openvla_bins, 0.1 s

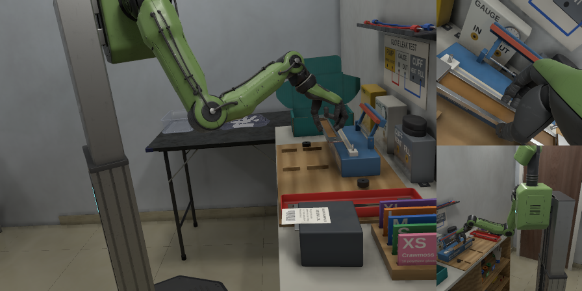R 330 -56 1149, 12 95 30, 98 -7 -16, 29, tips 15 23 124, 24 67 126, 7 68 125, -10 40 58. Base. Camera 1317, -12 -94 -31

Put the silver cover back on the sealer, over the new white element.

128 128 128 128 128 128 38 128 128 128 128 128 128 128 128 128 128 128 128 128 128 128
